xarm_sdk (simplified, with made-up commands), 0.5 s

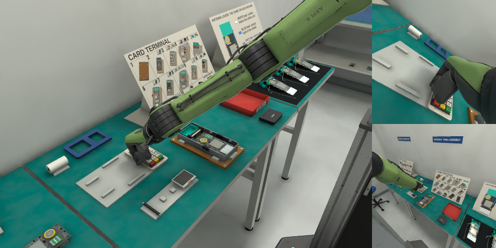R 380 -614 838, -1 -3 -100, 1 -100 3, 0, tips 21 44 80, 17 47 124, 6 43 74, -10 40 66. Base. Camera 804 -78 1443, -63 -52 -57, -64 77 0
arm.set_servo_cartesian([379.5, -614.3, 837.5, 178.2, 0.6, 0.7])
arm.set_gripper_position(0)
arm.move_thumb(21.3, 44.0, 80.3)
arm.move_index(17.3, 47.2, 124.3)
arm.move_middle(5.9, 43.2, 74.5)
arm.move_ring(-9.8, 40.0, 66.5)
base.move(0.0, 0.0, 0.0)

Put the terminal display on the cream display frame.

arm.set_servo_cartesian([377.1, -614.7, 838.3, 178.1, 0.7, 0.7])
arm.move_thumb(21.3, 43.9, 80.7)
arm.move_index(17.0, 48.1, 124.9)
arm.move_middle(5.9, 43.2, 74.4)
arm.move_ring(-9.7, 39.9, 67.2)
